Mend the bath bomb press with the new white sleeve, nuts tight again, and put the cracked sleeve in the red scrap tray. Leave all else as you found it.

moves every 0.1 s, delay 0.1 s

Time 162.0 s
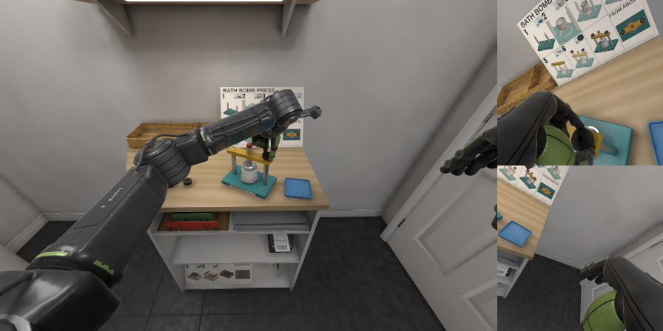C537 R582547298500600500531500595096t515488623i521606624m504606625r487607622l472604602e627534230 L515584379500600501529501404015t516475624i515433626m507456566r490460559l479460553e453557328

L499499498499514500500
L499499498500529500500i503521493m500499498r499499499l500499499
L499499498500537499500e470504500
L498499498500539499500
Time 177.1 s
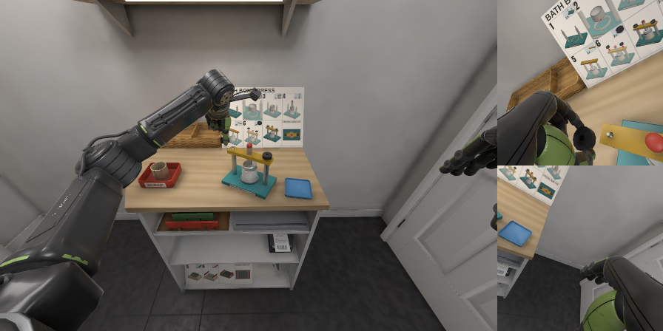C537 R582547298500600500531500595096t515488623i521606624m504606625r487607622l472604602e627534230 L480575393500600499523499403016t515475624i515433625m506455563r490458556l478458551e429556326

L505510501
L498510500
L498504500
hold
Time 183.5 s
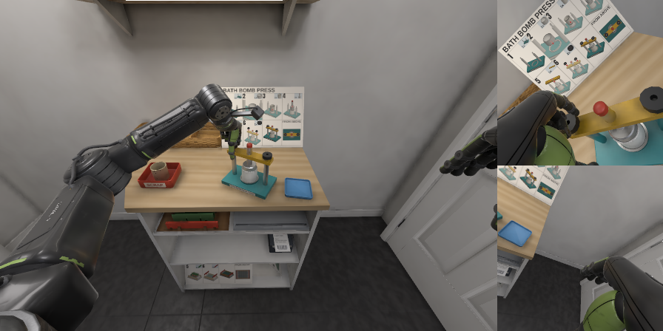C537 R582547298500600500531500595096t515488623i521606624m504606625r487607622l472604602e627534230 L487582383500600501482501402047t515493624i516405625m506457574r490460566l479460559e420561323

L477498490i498511500
L474499503i498506500
L481500513i499500500
L492500518i500496500
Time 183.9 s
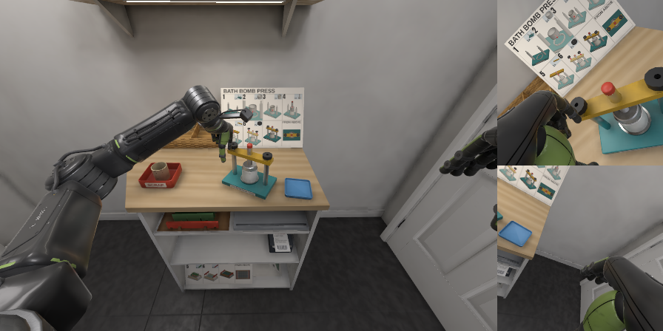C537 R582547298500600500531500595096t515488623i521606624m504606625r487607622l472604602e628534230 L480582381500600501483501402040t515493624i515419625m506457574r490460566l479460559e414562321

L503499519i500495500
L514498514
L521498507i501493500
L523498496i502496500
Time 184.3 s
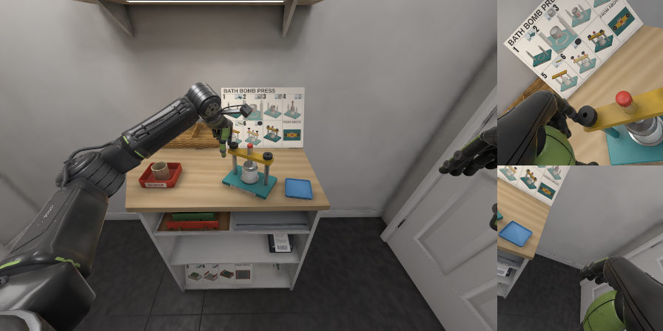C537 R582547298500600500531500595096t515488623i521606624m504606625r487607622l472604602e628534230 L481583388500600500484500401043t515493624i513413625m506457574r490460566l479460559e417561322

L521498485i503501500
L511499478i503506501
L499499476i502510501
L485499482i501512501
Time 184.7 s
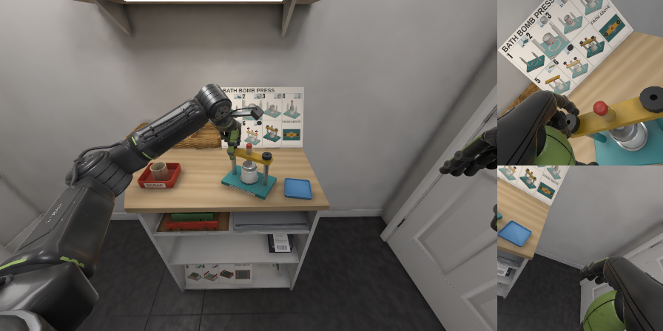C537 R582547298500600500531500595096t515488623i521606624m504606625r487607622l472604602e627534230 L487583383500600501482501402047t515493624i517404625m506457574r490460566l479460559e420562323

L477500491i499512501
L475501504i497508500
L481500514i498502500
L493500519i498498500e505495503
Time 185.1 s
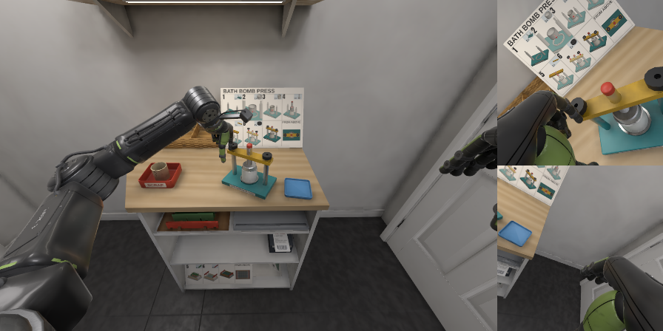C537 R582547298500600500531500595096t515488623i521606624m504606625r487607622l472604602e627534231 L480583382500600501482501402039t515493624i517421625m506457574r490460566l479460559e414563321

L505498520i498495500
L515498514i499491500
L522498505i500491500
L523499493i501494500
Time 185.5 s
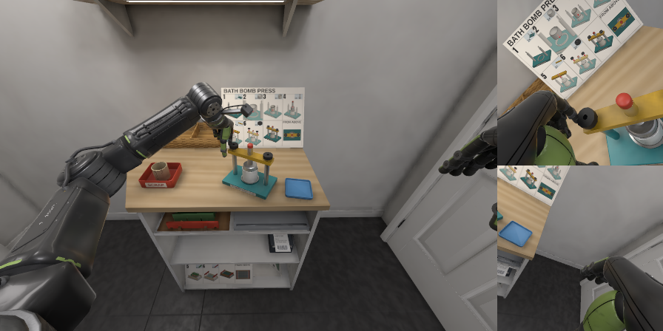C537 R582547298500600500531500595096t515488623i521606624m504606625r487607622l472604602e627534230 L481583389500600500483500401042t515493624i513415625m506457574r490460566l479460559e418561323

L519499483i502499500
L508499476i503504500
L496498475500500500500i502508501
L484498482i500513501
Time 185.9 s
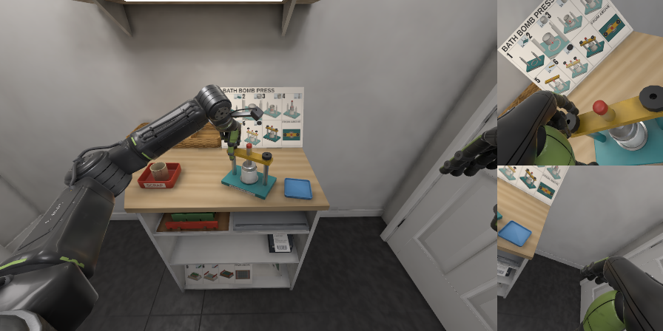C537 R582547298500600500531500595096t515488623i521606624m504606625r487607622l472604602e627534230 L487583383500600501482501402048t515493624i517403624m506457574r490460566l479460559e420562323

L476499491i499513501
L474501505i497509500
L482501516i497502500
L496500520i497499500
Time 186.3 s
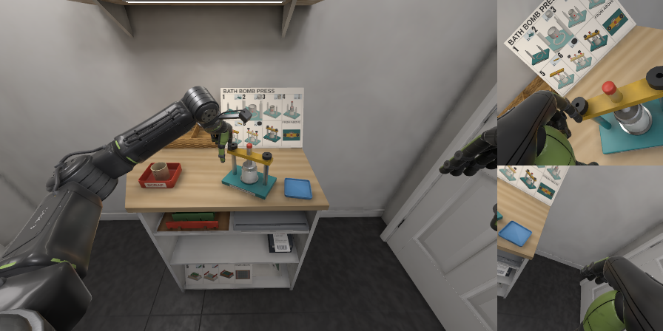C537 R582547298500600500531500595096t515488623i521606624m504606625r487607622l472604602e627534231 L479583382500600500483501401040t515493624i517420625m506457574r490460566l479460559e414563321

L508499519i498497500
L517499512i499495500
L522499503i501493500e516495507
L522498491i502496500e510497504
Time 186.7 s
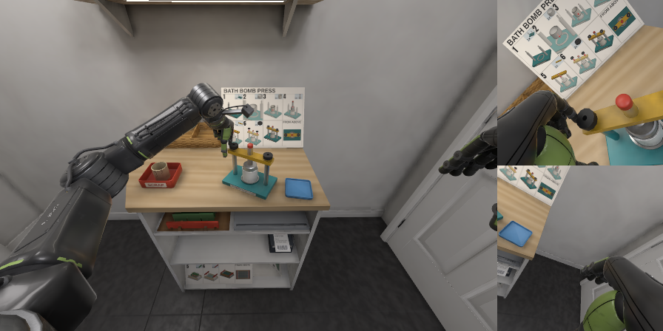C537 R582547298500600500531500595096t515488623i521606624m504606625r487607622l472604602e628534230 L482583389500600500484500401043t515493624i512413625m506457574r490460566l479460559e419562323

L517498482i503501501
L506498476i503506501
L494498475i502510501
L482498483i500513501
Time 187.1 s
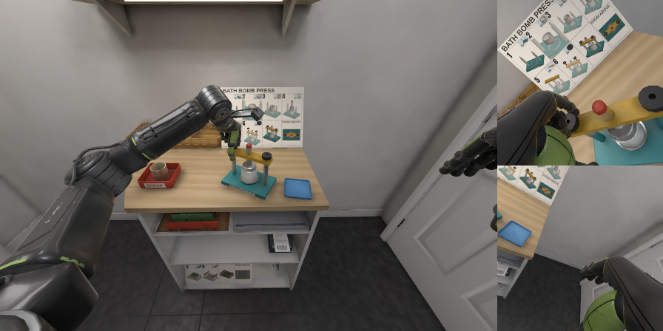C537 R582548298500600500531500595096t515488623i521606624m504606625r487607622l472604602e627534230 L487583382500600501483501402047t515493624i517405625m506457574r490460566l479460559e420562323

L475499494i499511500
L475500507i497505500
L484501515i498500500
L497500519i498497500
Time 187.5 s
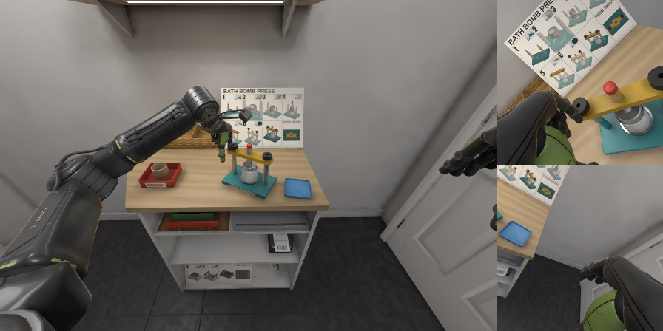C537 R582547298500600500531500595096t515488623i521606624m504606625r487607622l472604602e628534231 L479583382500600500483500401039t515493624i516420626m506457574r490460566l479460559e414562321

L508499518i498496500
L517499510i499494500
L522499501i500493500
L522499489i502496500
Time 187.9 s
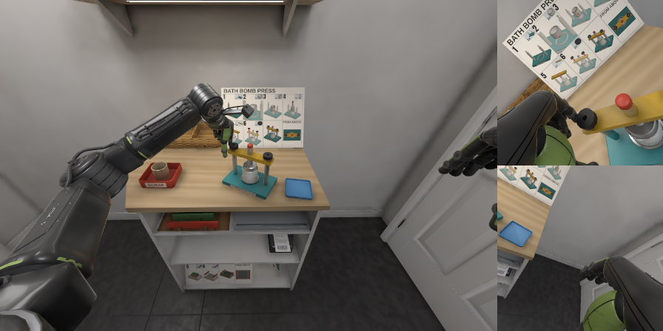C537 R582547298500600500531500595096t515488623i521606624m504606625r487607622l472604602e628534230 L482583389500600500484500401043t515493624i512413625m506457574r490460566l479460559e419562323

L516499480i503502500
L505499475i504507501
L496498476i502513501e487499495
L500498486i500515501
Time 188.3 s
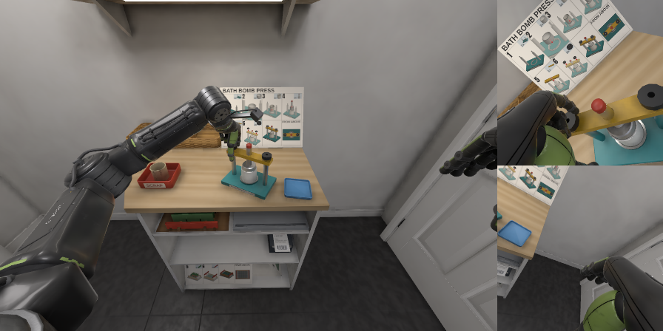C537 R582547297500600500531500595096t515488623i521606624m504606625r487607622l472604602e627534229 L487583382500600501483501402048t515493624i518404625m506457574r490460566l479460559e419563323

L509499499i499512500
L510500517i498504500
L502500530i498498500
L492499533i499496500
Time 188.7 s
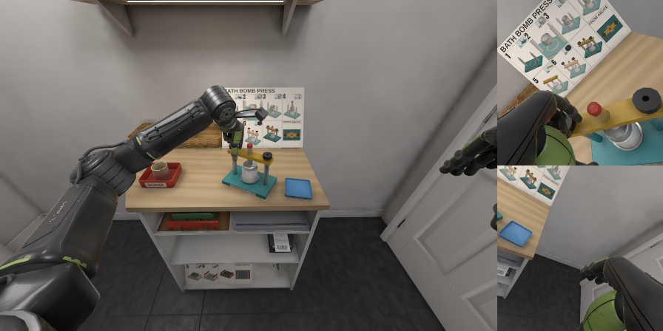C537 R582547298500600500531500595096t515488623i521606624m504606625r487607622l472604602e627534230 L489583385500600500483500401041t515493624i516418625m506457574r490460566l479460559e422562325

L486498529
L489498517i500498500
hold
hold
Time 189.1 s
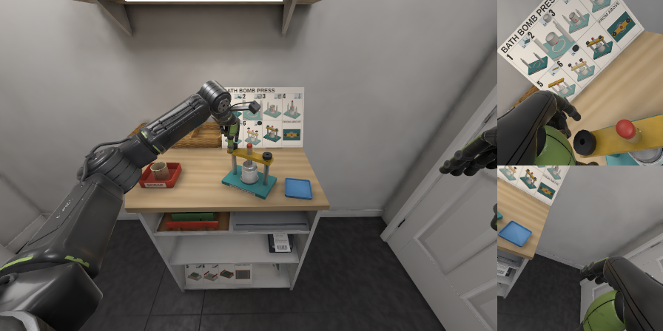C537 R582547298500600500531500595096t515488623i521606624m504606625r487607622l472604602e627534230 L486583395500600500483500401042t515493624i515414625m506457574r490460566l479460559e425560325

hold
L496500486500497500500
L495500474500494500500
L504499474500493500500
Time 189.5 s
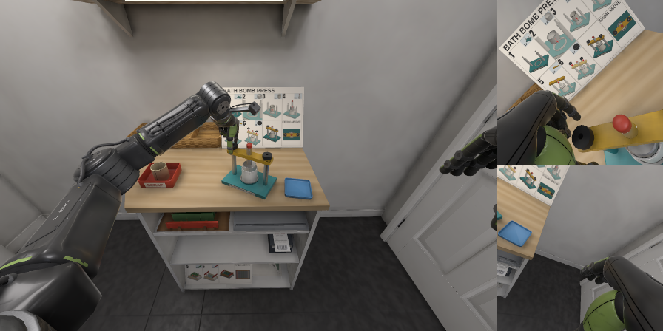C537 R582547298500600500531500595096t515488623i521606624m504606625r487607622l472604602e627534230 L485583392500600500486500401043t515493624i515414625m506457574r490460566l479460559e424561325

L513498479500493500500
L512499477500494500500i500507501e503499501
L503499475500493500500i500512501e497499499
L488498481499492500500i499515501e491499497
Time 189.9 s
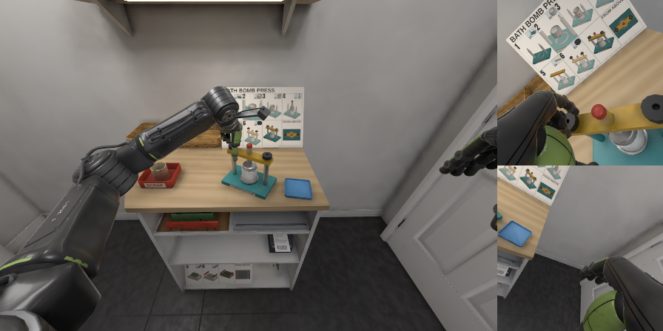C537 R582547298500600500531500595096t515488623i521606624m504606625r487607622l472604602e627534229 L489583382500600501495501400047t515493624i516405625m506457574r490460566l479460559e423562324

L478498490499492500500i498512500
L477499504499492500500i498505500
L485500514499493500500i499498500
L497500520500493501500i500495500
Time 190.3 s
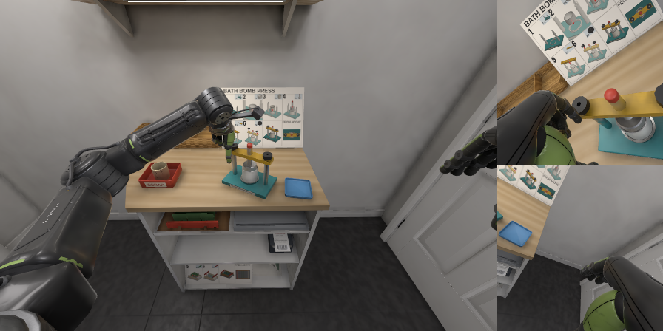C537 R582547298500600500531500595096t515488623i521606624m504606625r487607622l472604602e628534231 L482583381501600500507500400040t515493624i515419625m506457574r490460566l479460559e419561324

L508500520500493501500i500494500
L519499513500493500500i501494500
L525498504500494500500i501495500
L525498491501494500500i502500500
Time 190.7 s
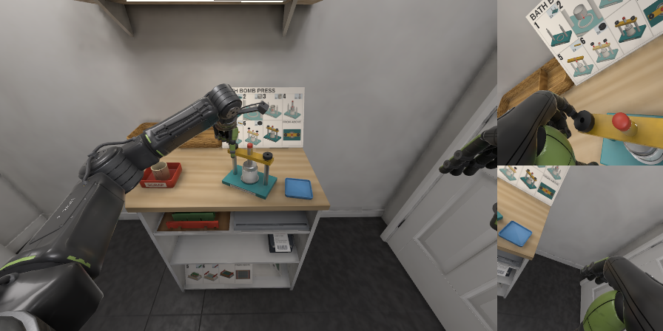C537 R582547298500600500531500595096t515488623i521606624m504606625r487607622l472604602e627534230 L485583388500600499518499402045t515493624i513409625m506457574r490460566l479460559e427560326

L519499481501494500500i503505501
L507499476501494500500i502511502
L494499475500494500500i500515502
L481499485i497515501e486499497
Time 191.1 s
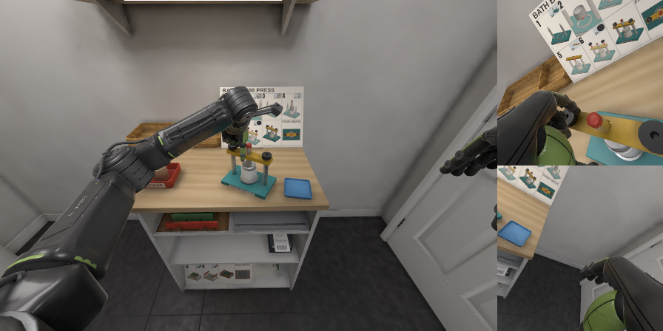C537 R582547297500600500531500595096t515488623i521606624m504606625r487607622l472604602e626534229 L491583381500600501526501403046t515493624i520407625m506457574r490460566l479460559e431561326

L473500497499497500500i496509500
L475500503i498500500
L480500505i499496500
L489499514
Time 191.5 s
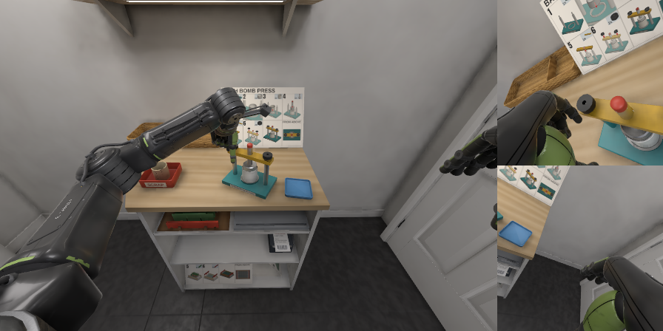C537 R582547298500600500531500595096t515488623i521606624m504606625r487607622l472604602e627534230 L482583381500600500530500404041t515493624i515418626m506457574r490460566l479460559e425561325

L499498525i500497499
L509498530
L514498529i500499500
L511498518
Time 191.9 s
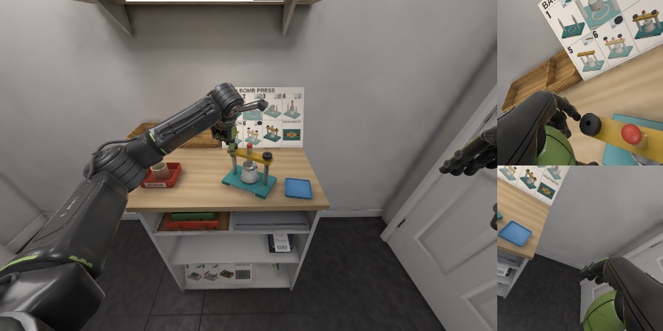C537 R582547298500600500531500595096t515488623i521606624m504606625r487607622l472604602e627534230 L483583391500600499529499404042t515493624i515414625m506457574r490460566l479460559e428560326

L504499506
hold
hold
L499500499t500494500i500505500
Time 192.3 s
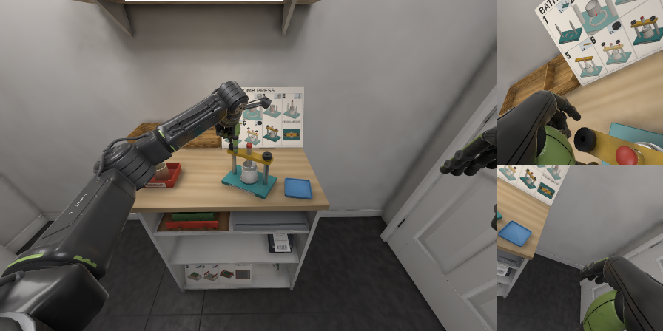C537 R582547298500600500531500595096t515488623i521606624m504606625r487607622l472604602e627534230 L485583395500600500529500404043t515493624i515413625m506457574r490460566l479460559e433559327

L500501499t500488500i500511500
Lt500488500i500512500
Lt500490500i500512500
Lt500492500i500513500
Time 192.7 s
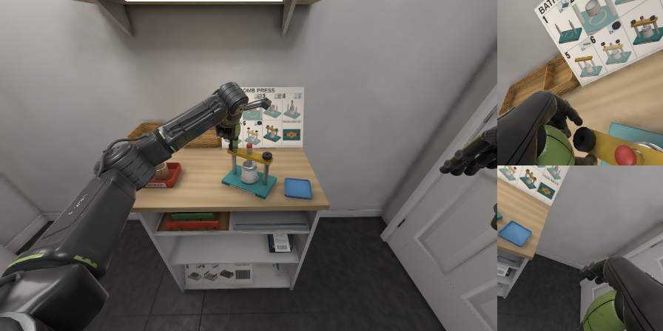C537 R582547298500600500531500595096t515488623i521606624m504606625r487607622l472604602e627534230 L485584395500600500529500404026t515482624i515425626m506457574r490460566l479460559e433559327

L500499498t500492500i500511500
Lt500491500
L500499499500503500500t501496499i501508498m500500499
L499499499500517500500t502490497i503516495m500500497r500500497l500500498
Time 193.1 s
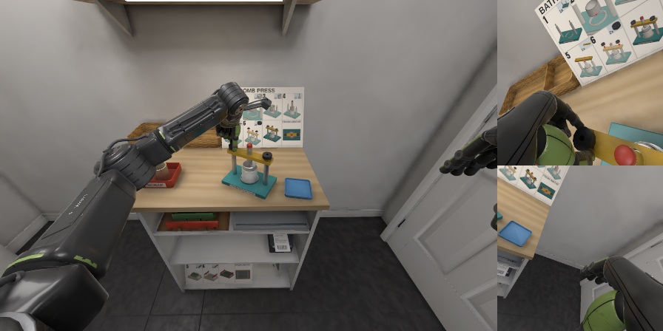C537 R582547298500600500531500595096t515488623i521606624m504606625r487607622l472604602e627534230 L485584394500600500529500404016t514476625i514432627m506457574r490460566l479460559e433559327

L499500499500532500500t502483495i504522492e476502494
L499499498500539500500m500500497r500500497l501500497
L499499498500540499500t501480495i503522493m500500497r500500497
L499499498500540499500m500500497r500500497l501500498
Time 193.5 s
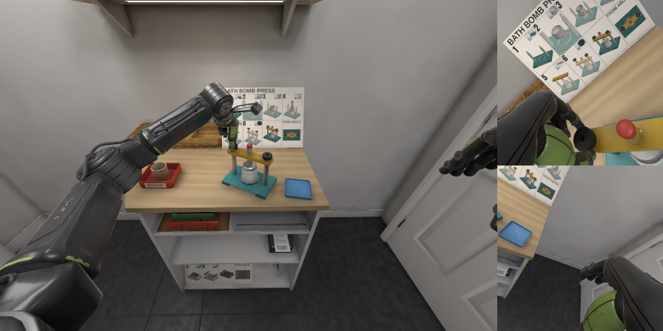C537 R582547298500600500531500595096t515488623i521606624m504606625r487607622l472604602e627534230 L485584394499600500484500401015t516476624i515434625m507456571r490460563l479460557e425560325

L499498498500540499500m500500497r500500497l500500498
L499498499500541500500
L499499499501541500500t499482495m500500497r500499497l500500498
L500499498500541499500
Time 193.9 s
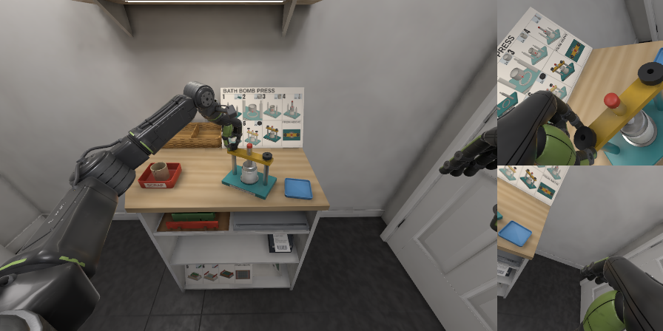C537 R582547298500600500531500595096t515488623i521606624m504606625r487607622l472604602e627534230 L485584395499600500431499428015t519475624i515433626m507456567r490460559l479460554e422562324

L500498498500540499500t495482494m500500497l500499498
L499498498500538500500i504524492m500499498r499499498
L500499499500500500500
Lt492483495m500499499r499499499l500499499
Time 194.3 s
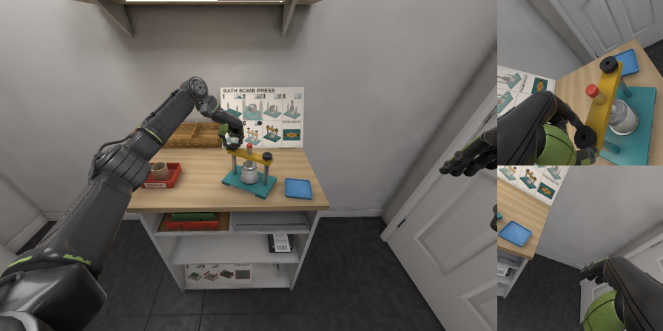C537 R582547298500600500531500595096t515488623i521606624m504606625r487607622l472604602e627534230 L485584395500600500405500470015t521475624i515433626m507456564r490459557l479459552e430560326

L498498498
hold
hold
Li504522493r500499500
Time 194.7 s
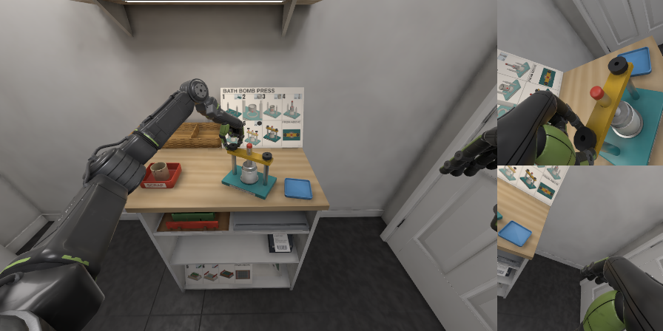C537 R582547298500600500531500595096t515488623i521606624m504606625r487607622l472604602e627534230 L485584395500600500410500457016t517476624i515434626m507455563r490458556l478458551e427561326

Lt498491498i502510497
Lt500501500i500499500r500501500
Lt500502500i500498500r500501500
Lt499505500i500497500
Lt499512500i500488499m500501503r500501502l500501501
Lt498512500i500483499m500501507r500501503l501503503
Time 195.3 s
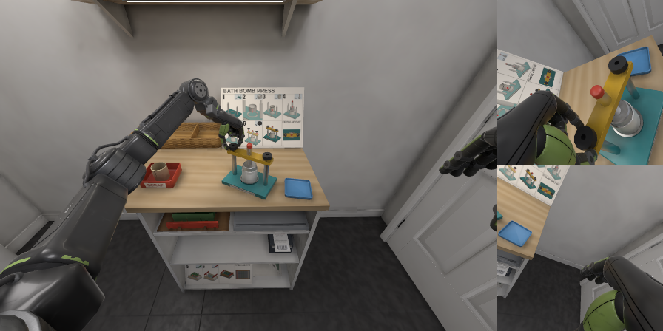C537 R582547298500600500531500595096t515488623i521606624m504606625r487607622l472604602e627534230 L485584395500600500410500457020t517478624i515430626m507455563r490458556l478458551e427561326

Lt498508500i500488499m500502507r500501507l501502505
Li500497500m499500506
Lm499500504r500500504l500500502
Lm500499503r500500502l500500502
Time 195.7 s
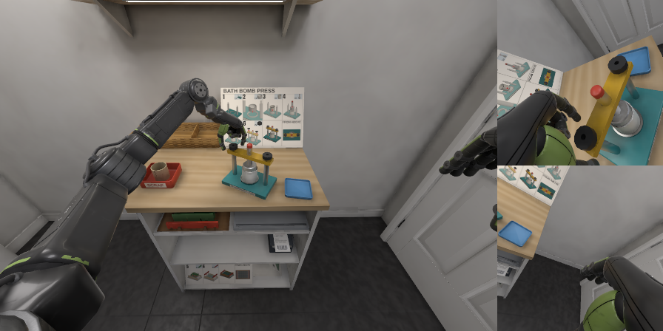C537 R582547298500600500531500595096t515488623i521606624m504606625r487607622l472604602e627534230 L485584395500600500410500457038t515490624i515416625m507457571r490460563l479461556e427561326

L500499499500488500500m500500502r500500502
L500499499500469500500r500500502l500500502
L499499498500456500500t500499500
L499499498500453500500l501500501
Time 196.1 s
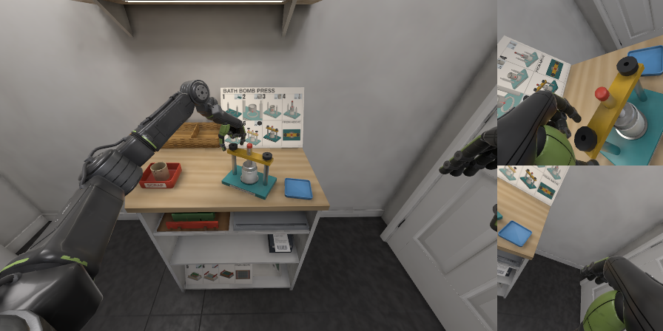C537 R582547298500600500531500595096t515488623i521606624m504606625r487607622l472604602e627534230 L485584395500600500421500439038t515490624i515417625m506457574r490460565l478461558e424562325

L500499499500452500500
L501499500500452500500
L501499499500452500500e521492507
L500498499500452500500
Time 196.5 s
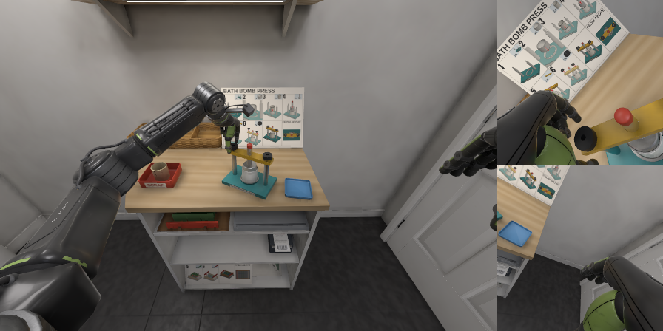C537 R582547298500600500531500595096t515488623i521606624m504606625r487607622l472604602e627534230 L485584395500600500479500402037t515489624i515417625m506457574r490460566l479461559e424562325

L500497499501465500500
L500499499500484500500
hold
hold
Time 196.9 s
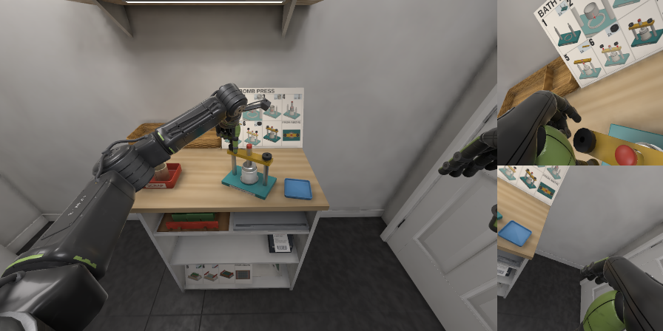C537 R582548298500600500531500595096t515488623i521606624m504606625r487607622l472604602e627534230 L485584395500600501528501404037t515489624i515417625m506457574r490460566l479461559e432560327

L499499498t500499500i500501500
L499499498t500488500i500512500
L499499498
Lt500489500i500512500
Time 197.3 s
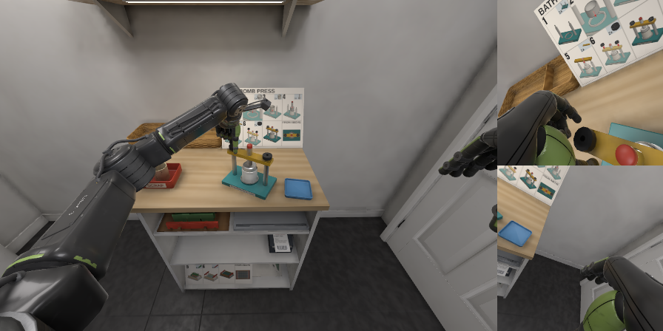C537 R582548298500600500531500595096t515488623i521606624m504606625r487607622l472604602e627534230 L485584395500600500528500404033t515486624i515420625m506457574r490460566l479461559e432560327

Lt500491500i501512500
Lt500491500i500506500
Lt500499499
Lt501492498i502511497m500500498r500500498l500500499
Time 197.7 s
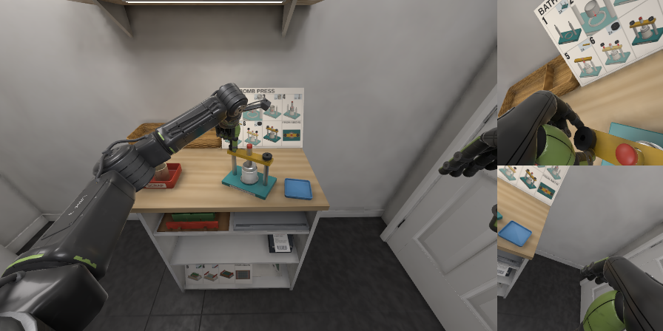C537 R582548298500600500531500595096t515488623i521606624m504606625r487607622l472604602e627534230 L485584394500600500528500404017t515476625i515431626m506457574r490460566l479461559e432560327

L499500499500502500500t502485495i503519494m500500497r500500497l500500497
L499500499500516500500t502482495i503520493m500500497r500500497
L500499499500532500500t502480494i503521493m500500497r500500497l501499497
L500499498500539500500m500500497r500500497
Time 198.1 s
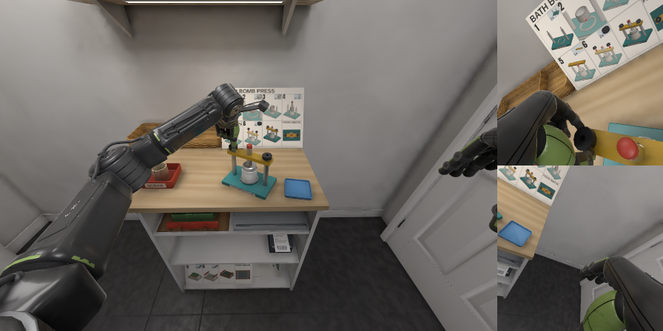C537 R582548298500600500531500595096t515488623i521606624m504606625r487607622l472604602e627534230 L484584394500600500512500401015t517475624i515433625m506457571r490460563l479461556e430560327

L500499498500538500500t497481495i503520494m500500497r500500497l501499498
L500499499500500500500m500500497r500500497l500500498
Lt491483495m500500497l500500498
Li504521493m500500497r500499497l500500498
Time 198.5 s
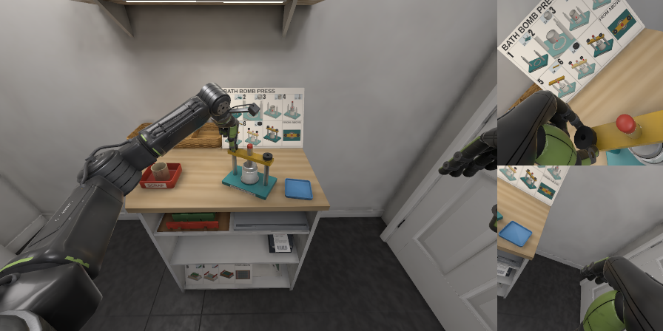C537 R582548298500600500531500595096t515488623i521606624m504606625r487607622l472604602e628534230 L485584394499600500489500401015t520474624i515433625m506457567r490460559l479460553e425562325

hold
Lt495482495i504522493m500499498l500499499
Lt495483495i503521493r500499499
Lt497492498i501510498
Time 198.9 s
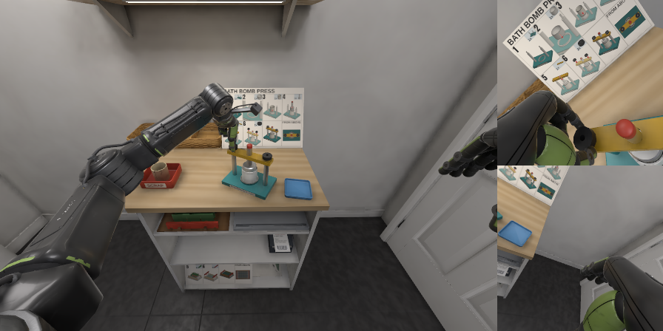C537 R582548298500600500531500595096t515488623i521606624m504606625r487607622l472604602e627534230 L485584395499600500491500400015t518475624i515433625m506456564r490459557l479459551e426562325

Lt500501500i501500500m500501501r500500501l500501501
Lt500502500i500498500r500501501
L499499499t500504500i501496500
Lt498511500i500488500m500500503r500500502l500500502
Lt497523500i500476499m500500506r500500504l501501504
Lt497522500i500477499m500500506
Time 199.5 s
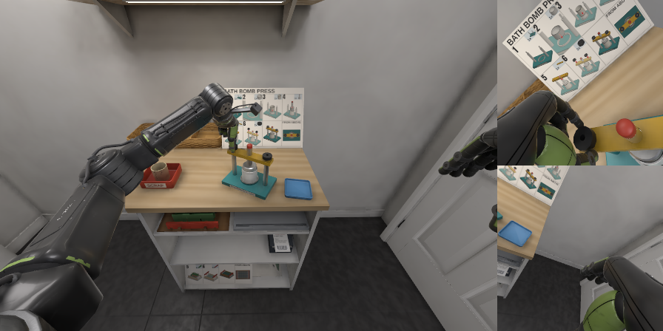C537 R582548298500600500531500595096t515488623i521606624m504606625r487607622l472604602e627534230 L485584394499600500491500400024t518480624i515426626m506457565r490460558l478460553e426562325

Li500486500m500500506l501501503
Li500496500r500500502l500500502
Ll500500502
Lm500500501r500500502l500500502
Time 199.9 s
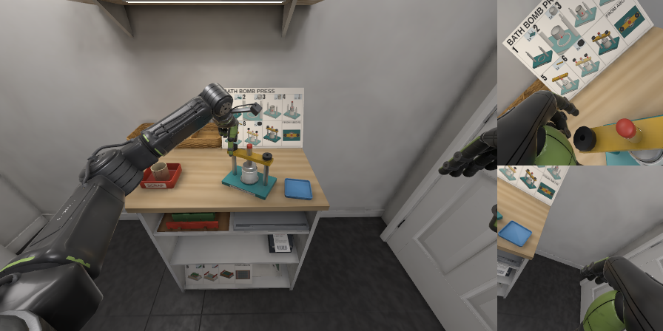C537 R582548298500600500531500595096t515488623i521606624m504606625r487607622l472604602e627534230 L485584395499600500490500400057t515502624i515404625m506457573r491460563l479461557e426562325

Lr500500502
L499498499l500500501
L499497499r500500502
L499491499
L500484500
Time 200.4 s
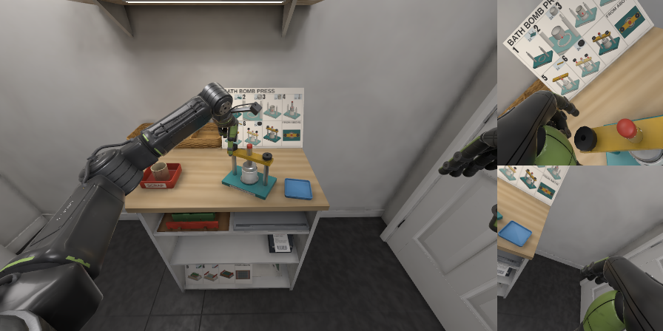C537 R582548298500600500531500595096t515488623i521606624m504606625r487607622l472604602e627534230 L485584395499600500490500400057t515503624i515404625m506457574r491460566l479461559e426562325

L495476494
L487470485500501500500
L477470475
L469477467500502500500
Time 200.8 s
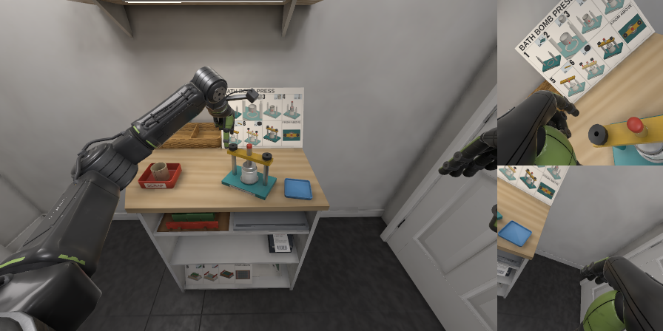C537 R582548298500600500531500595096t515488623i521606624m504606625r487607622l472604602e627534230 L481573391499600500490500401057t515503624i515404625m506457574r491460566l479461559e424558325

L463481464e461496483
L461483464e461496480
L464483465499502500500e464496479
L467484465
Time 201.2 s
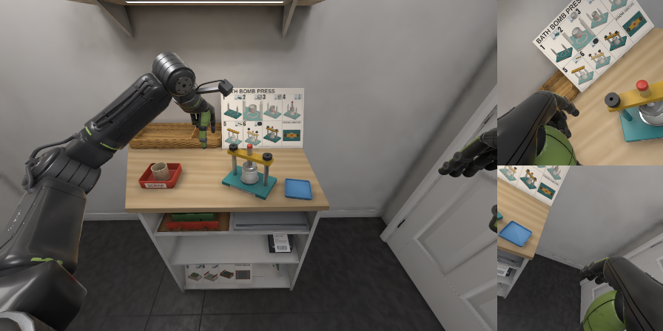C537 R582548298500600500531500595096t515488623i521606624m504606625r487607622l472604602e628534230 L466565376500600501488501401057t515503624i515404625m506457574r491460566l479461559e409556318

L473486470499501500500
L481491478
L489495488499501500500
L496498495
